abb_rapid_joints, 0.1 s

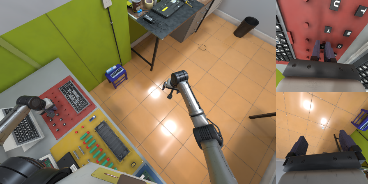R joints 38 14 -42 73 33 -95 33, 565 -139 58, 0 0 -100, 0 100 0, 94. L joints -42 56 23 93 62 -68 48, 213 634 34, 0 0 -100, -86 51 0, 15. Torso joints 452. Camera 214 15 772, 35 9 -93, 26 -97 0
T_ROB_R: MoveAbsJ [37.5,14.0,-41.8,73.1,33.4,-95.1,33.4], vmax, fine, tool0;
T_ROB_R: g_MoveTo 94.0;
T_ROB_L: MoveAbsJ [-42.4,55.9,22.6,93.0,62.2,-68.5,48.5], vmax, fine, tool0;
T_ROB_L: g_MoveTo 15.2;
Set_torso [451.6];

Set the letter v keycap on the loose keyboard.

T_ROB_R: MoveAbsJ [37.6,14.0,-41.8,73.0,33.4,-95.1,33.4], vmax, fine, tool0;
T_ROB_L: MoveAbsJ [-37.8,57.0,18.6,95.3,60.6,-70.7,53.4], vmax, fine, tool0;
T_ROB_L: g_MoveTo 9.3;
